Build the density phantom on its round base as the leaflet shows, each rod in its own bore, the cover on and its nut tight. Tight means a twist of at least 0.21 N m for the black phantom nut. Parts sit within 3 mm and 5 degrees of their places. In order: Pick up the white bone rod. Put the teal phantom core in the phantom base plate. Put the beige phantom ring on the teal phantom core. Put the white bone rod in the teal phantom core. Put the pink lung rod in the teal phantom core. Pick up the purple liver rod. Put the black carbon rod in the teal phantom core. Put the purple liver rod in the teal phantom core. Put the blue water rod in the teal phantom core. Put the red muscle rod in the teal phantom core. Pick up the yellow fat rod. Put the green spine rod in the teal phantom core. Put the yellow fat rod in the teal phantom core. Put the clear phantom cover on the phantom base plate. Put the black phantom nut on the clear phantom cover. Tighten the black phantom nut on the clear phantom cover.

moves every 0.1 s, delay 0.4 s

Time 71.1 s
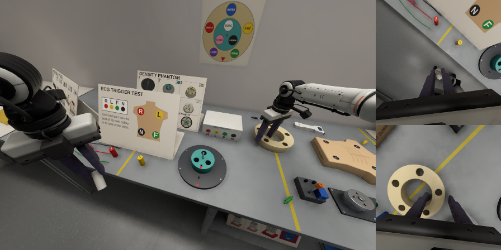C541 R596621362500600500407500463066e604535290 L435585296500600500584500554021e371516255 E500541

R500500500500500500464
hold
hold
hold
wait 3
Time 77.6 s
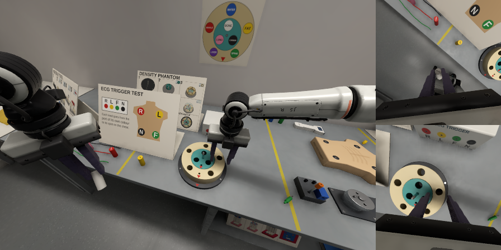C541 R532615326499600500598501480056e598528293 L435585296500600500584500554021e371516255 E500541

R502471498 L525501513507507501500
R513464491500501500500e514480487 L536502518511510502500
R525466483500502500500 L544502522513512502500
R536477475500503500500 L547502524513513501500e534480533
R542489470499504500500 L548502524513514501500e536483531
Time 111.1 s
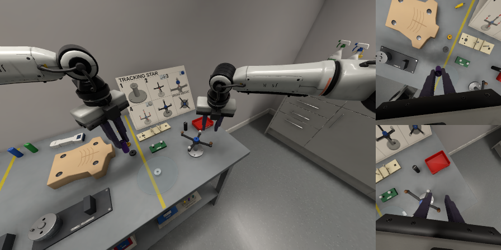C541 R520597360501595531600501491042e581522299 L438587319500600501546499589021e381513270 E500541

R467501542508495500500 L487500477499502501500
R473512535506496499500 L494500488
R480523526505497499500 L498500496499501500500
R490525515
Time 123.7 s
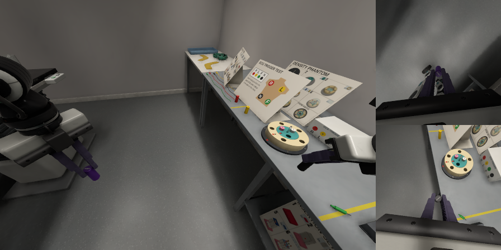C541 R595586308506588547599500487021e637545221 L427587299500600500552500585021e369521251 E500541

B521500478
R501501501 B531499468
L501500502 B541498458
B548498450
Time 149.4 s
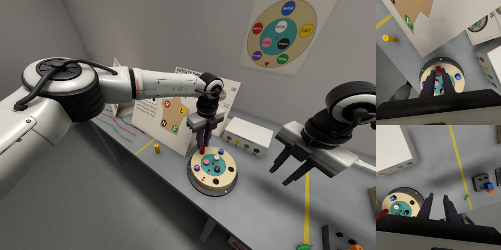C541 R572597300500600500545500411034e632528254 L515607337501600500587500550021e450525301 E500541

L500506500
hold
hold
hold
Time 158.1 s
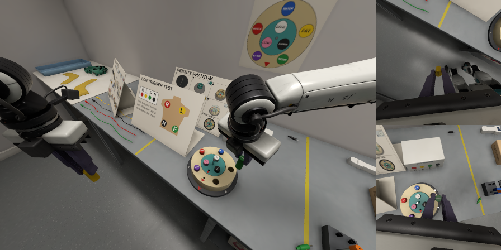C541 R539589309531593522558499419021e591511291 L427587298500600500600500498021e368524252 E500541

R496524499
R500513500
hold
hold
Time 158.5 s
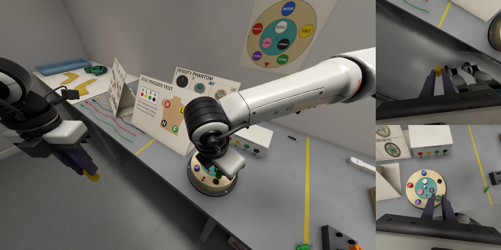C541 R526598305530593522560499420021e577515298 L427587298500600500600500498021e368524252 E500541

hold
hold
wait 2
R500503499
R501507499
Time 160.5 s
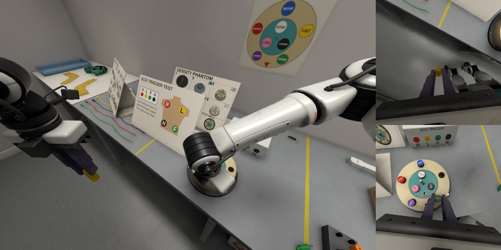C541 R526614305530593522560500420021e575523301 L427587298500600500600500498021e368524252 E500541

hold
hold
hold
hold
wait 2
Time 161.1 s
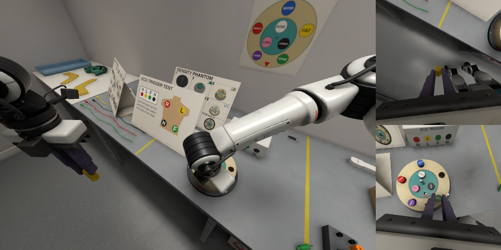C541 R526614305530593522560500420034e575523301 L427587298500600500600500498021e368524252 E500541

R500486500
R502473499
R511467496499503503500
R522470492497507506500
R534479489495510509500
R543489486494512510500
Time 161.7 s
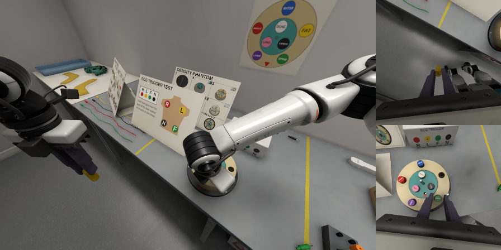C541 R526610305530593522560500420034e576520299 L427587298500600500600500498021e368524252 E500541

R546495484494513511500
R545498484494513511500
R543498485495513511500e558515443
R540498486495512510500
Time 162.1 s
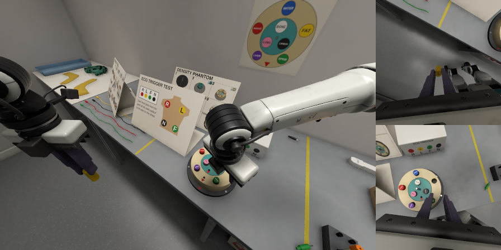C541 R537599301522597515550502414034e600517289 L427587298500600500600500498021e368524252 E500541

R531498490496509507500
R521499493497506504500
R511499497498504502500
hold
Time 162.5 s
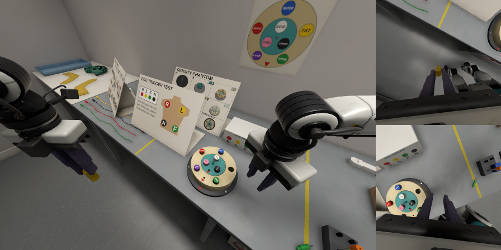C541 R557598295506600504533502405034e626525265 L427587298500600500600500498021e368524252 E500541

hold
hold
B500500497
B500500486
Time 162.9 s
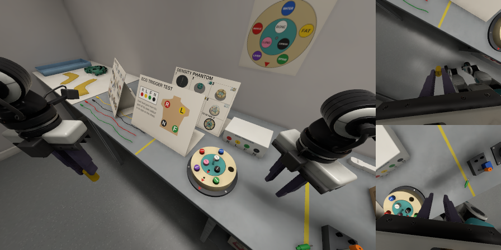C541 R564597292499600500525500403034e631528256 L427587298500600500600500498021e368524252 E500541

B500500471
R501500500 B500500457
L501499501 B500500445
R501500500 B500500436
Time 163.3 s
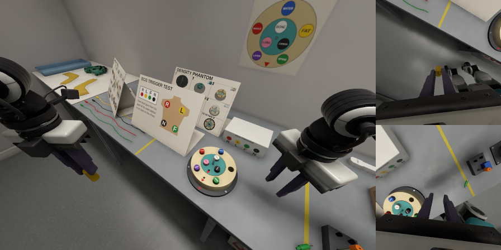C541 R564597292500600500525500403034e631528255 L427587298500600500600500498021e369524253 E500541

B500500431
L501500500 B500500429
R500500499 B500500430
L500500500501500500500 B500500435
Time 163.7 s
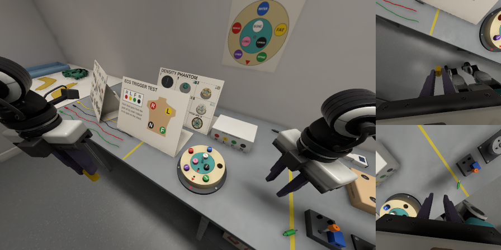C541 R565597292500600500525500403034e632528253 L427587298500600500600500498021e369523255 E500541

B500500444
B500500455
B500500468
R499500501 L499500499 B500500482
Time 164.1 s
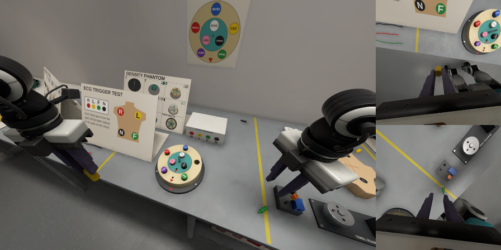C541 R565597292500600500525500403034e632528253 L427587298500600500600500498021e369523255 E500541

hold
hold
hold
L500500500
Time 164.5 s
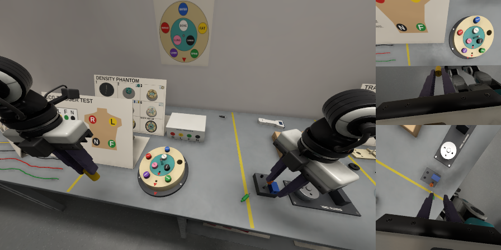C541 R565597292500600500525500403034e631528256 L427587298500600500600500498021e368524252 E500541

hold
hold
L512501505
L525501511
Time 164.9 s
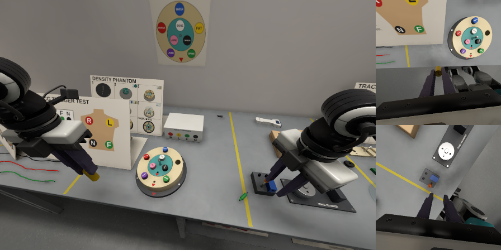C541 R564597292500600500525500403034e631528256 L427587298500600500600500498021e368524251 E500541

L537501516
L544502519
L548502519e534483541
L548502520e537484538
L548502521e539487535
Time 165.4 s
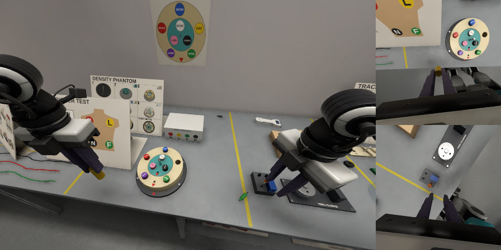C541 R564597292500600500525500403034e631528257 L434587301499600500600501498021e374519262 E500541

L548502520
L548502520
L548502521
L548503521
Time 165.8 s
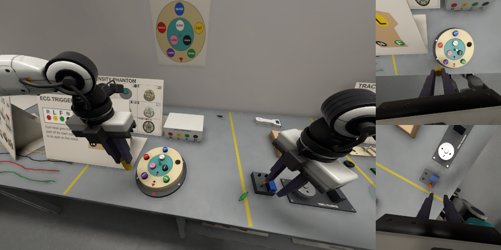C541 R564597292500600500525500403034e631528257 L454588310499600500600501498021e390513279 E500541

L546506520
L535518515e534507515
L522529510e522511511
L510529505
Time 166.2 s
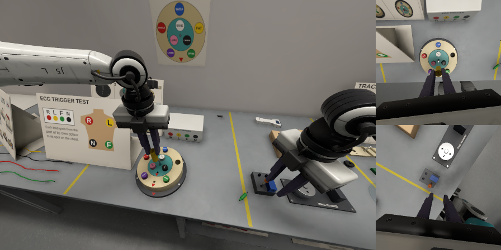C541 R564597292500600500525500403034e631528257 L475589319499600500600501498021e410512292 E500541

L502523502
L499512500
hold
hold
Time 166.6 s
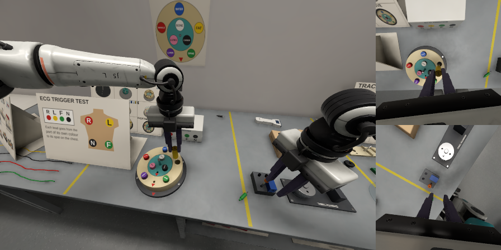C541 R564597292500600500525500403034e631528257 L489598324499600500600501498021e421517297 E500541

L500500501
hold
hold
hold
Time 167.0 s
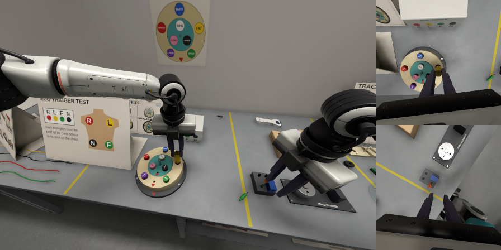C541 R564597292500600500525500403034e631528257 L489602324500600500600500498021e421518298 E500541

L500503500
L499507500
L499508500
L500508500
L500510500
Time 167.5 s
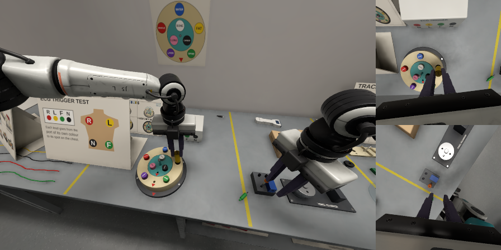C541 R564597292500600500525500403034e631528257 L489603325500600500600500498021e421519298 E500541

L500512500
L500515500
L500517500
L500515500
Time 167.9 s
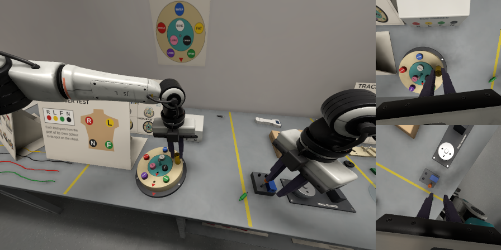C541 R564597292500600500525500403034e631528256 L489607325500600500600500498021e421521299 E500541

L500511500
L500506500
hold
hold
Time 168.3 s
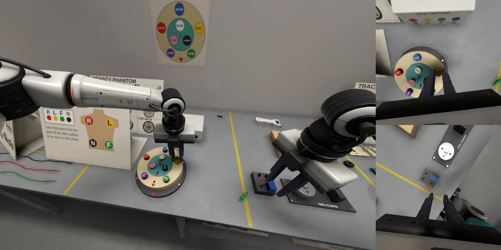C541 R564597292500600500525500403034e631528256 L489614325500600500600500498021e422524299 E500541

L500500500500500500513
hold
hold
hold
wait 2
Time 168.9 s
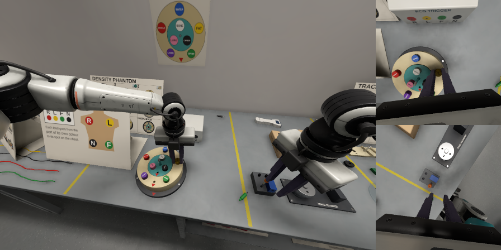C541 R564597292500600500525500403034e631528256 L489615325500600500600500498021e422525300 E500541

R512500505500500500521 L500487500
R526501511 L498474500
R538501516 L488467497500498500500
R546501520 L474468495500496500500e474478486
R549501522 L461477493500495500500e464484482
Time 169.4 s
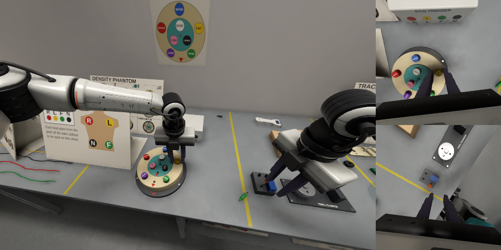C541 R565597292500600500525500403034e631529255 L489615325500600500600500498034e421524299 E500541

R549501521 L453489491499494500500e458494480
R549501522 L449496491499493500500e457499477
R550501522 L448498491499493501500
R550501522 L449498491499493501500
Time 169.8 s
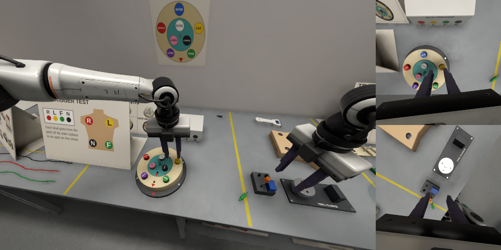C541 R582598300499600500525500403055e635533245 L481601323500600501600500502034e411516294 E500541

R549501522 L449499490499493501500
R549501522 L449499491500493501500
R549501522 L449498491500493500500e467506465
R549501522 L449498490499493500500
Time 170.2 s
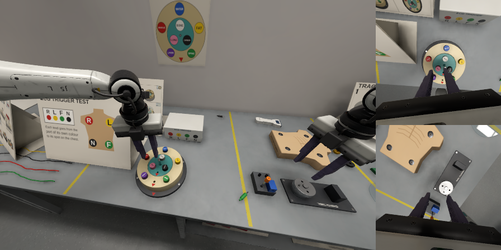C541 R604598309499600499525500403055e636535242 L459599319500600500599500512034e392517282 E500541

R550501522 L450498491499493501500
R551501519e494493517 L451499491500494501500
R551501512 L456498492500494501500e482512468
R551499499501502498500 L466499494499495501500e488507477
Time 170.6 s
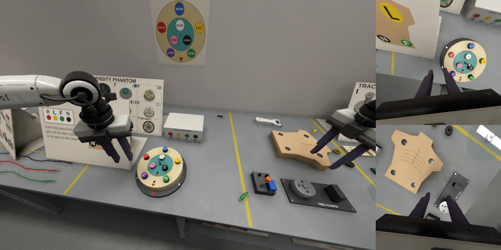C541 R625599318499600499525500403055e635535245 L437598315501600501597499522034e376521266 E500541

R550501486501504499500 L477499496499497501500
R546502475501504499500 L488500498
R541501467500504499500
R539500464500505499500
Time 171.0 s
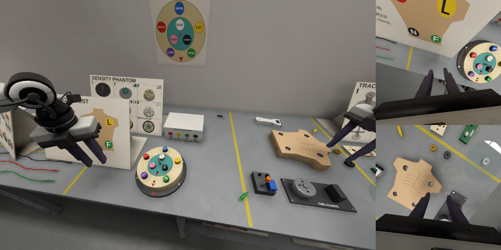C541 R647599324499600499524500403055e633532251 L417597311501600500595499531034e368526252 E500541

R539501464500505499500
R539501464500505499500
R539501463500504499500
R538504464500504500500
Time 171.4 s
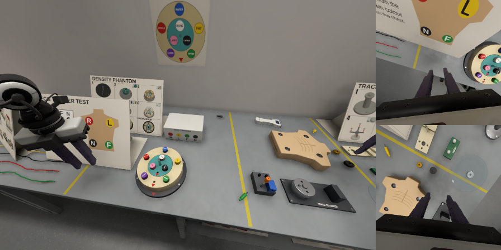C541 R666600313499600500518500402055e636535243 L412598310500600500594500533034e367527251 E500541

R535510466500505500500
R524525477
R513537488499501499500
R505534496
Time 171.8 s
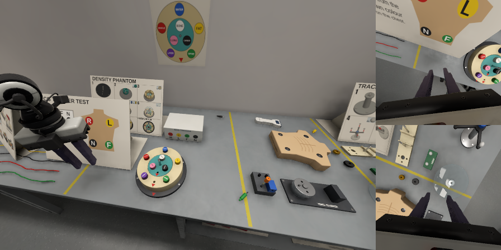C541 R683600296499600500511501401055e637537238 L412598310500600500594500533034e367527251 E500541

R502524500
R500512501
hold
R500500500
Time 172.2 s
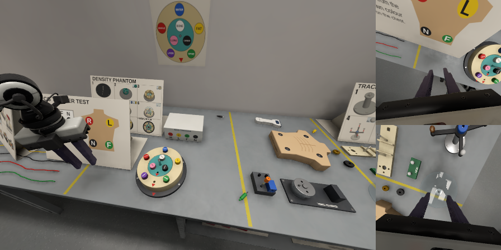C541 R692612288499600500508500400055e637539238 L412598310500600500594500533034e367527251 E500541

hold
hold
hold
R497508500
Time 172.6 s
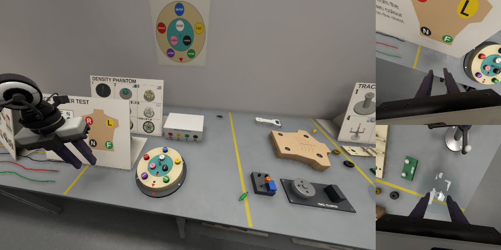C541 R693617288500600500508500400055e637539239 L412598310500600500594500533034e367527251 E500541

R495516500
R496518500
R498517500
R499515500
R499513500
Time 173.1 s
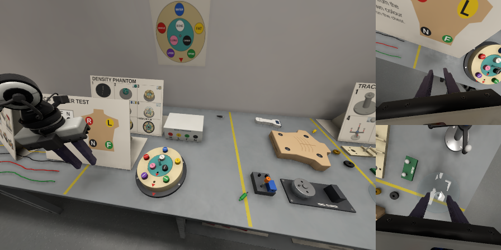C541 R692619288500600500507500400055e637540238 L412598310500600500594500533034e367527251 E500541

R500507500
hold
hold
R500500500
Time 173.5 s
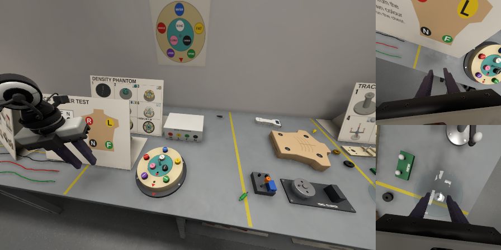C541 R691626288500600500508500400055e637541240 L412598310500600500594500533034e367527251 E500541

hold
hold
R500500500500500500462
hold
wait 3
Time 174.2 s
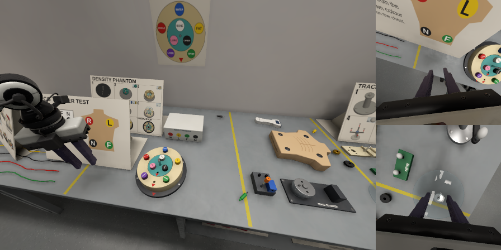C541 R691627288500600500508500400055e637541240 L412598310500600500594500533034e367527251 E500541

hold
hold
hold
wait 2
R500485500
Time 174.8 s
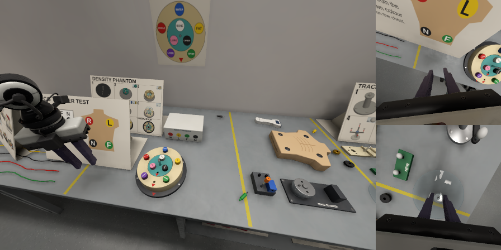C541 R691627288500600500508500400029e637541240 L412598310500600500594500533034e367527251 E500541

R500469500
R499456500
R498449501
R490452510
R480461521
R470476531
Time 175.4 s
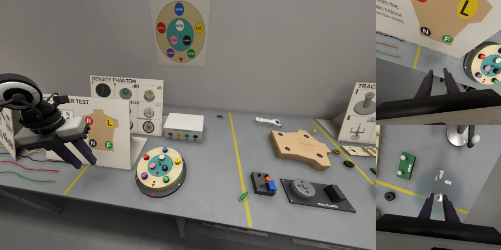C541 R691618288500600500508500400029e637539236 L412598310500600500594500533034e367527251 E500541

R463490538
R460498540
R458500538
R455500532
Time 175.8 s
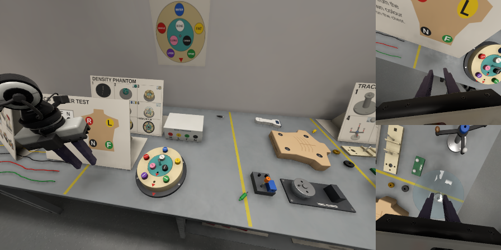C541 R685600294500600500507500400029e637537237 L412598310500600500594500533034e367527251 E500541

R451500526e498495506
R448499519
R445499513
R444500507
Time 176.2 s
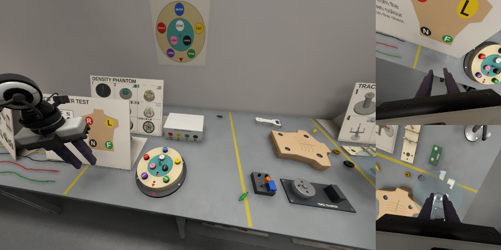C541 R667599310500600500507499400029e636536243 L412598310500600500594500533034e367527251 E500541

R444500503
R444499502
R444499501
R444499501e496495511
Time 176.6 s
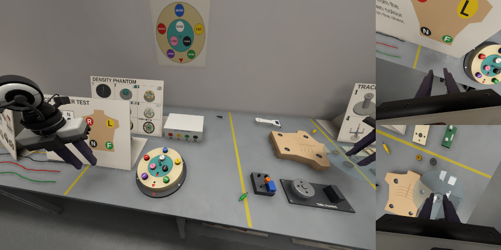C541 R644599318501600500507500400029e636536243 L412598310500600500594500533034e367527251 E500541

R444500501e495491515
R444499502
R444500502
R444500502
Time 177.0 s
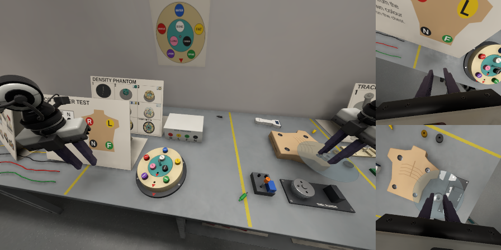C541 R620599319501600500507500400029e635535246 L412598310500600500594500533034e367527251 E500541

R443499501
R444499501
R444500502e481489532
R444500502
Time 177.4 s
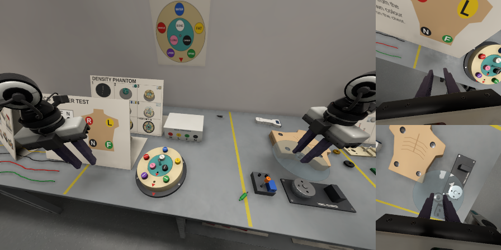C541 R595598319500600500507500400029e631531255 L412597310500600500594500533034e367527251 E500541

R444499501
R444500501
R444499502
R444499502e464492532
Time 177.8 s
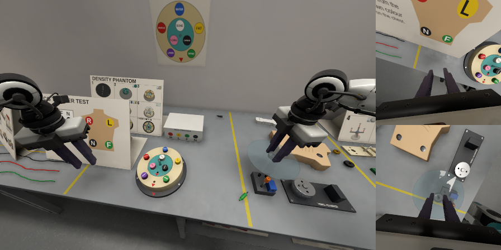C541 R571598320500600500507500400029e623526270 L412597310500600500594500533034e367527251 E500541

R444499502e461492530
R444500502e458494528
R444500501
R444499501
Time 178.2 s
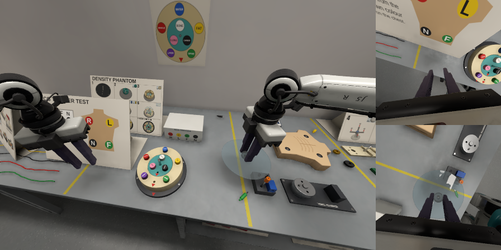C541 R546598320500600500507500400029e609524285 L412598310500600500594500533034e367527251 E500541

R444499502
R444500502
R444500502
R444499502
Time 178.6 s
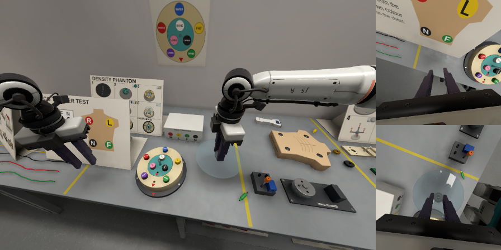C541 R522598321500600499507499400029e589522296 L412597310500600500594500533034e367527251 E500541

R445499501
R446500501
R450501502
R464505502
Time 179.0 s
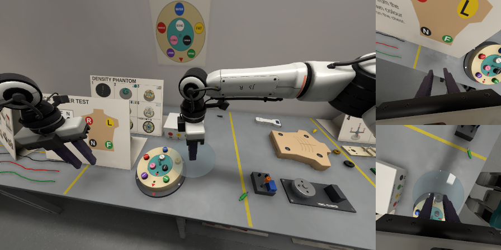C541 R497598321500600499507499400029e566523302 L412597310500600500594500533034e367527251 E500541

R479509502
R491507502
hold
hold
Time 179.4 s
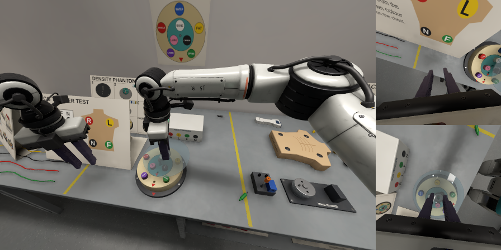C541 R475599321500600499507499400029e545525301 L412597310500600500594500533034e367527251 E500541

hold
hold
hold
hold
